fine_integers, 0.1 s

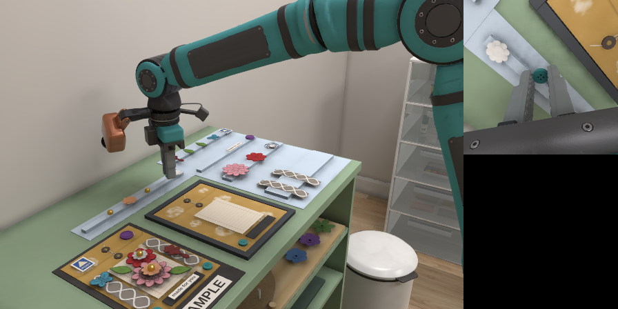R 787 -102 36, 0 1 -100, -75 66 0, 17. Camera 290 671 494, 36 -83 -42, -92 -39 -2
78652,-10211,3573,-12938,28596,68,1683

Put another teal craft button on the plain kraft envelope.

72715,-9786,4731,-12938,28603,76,1122
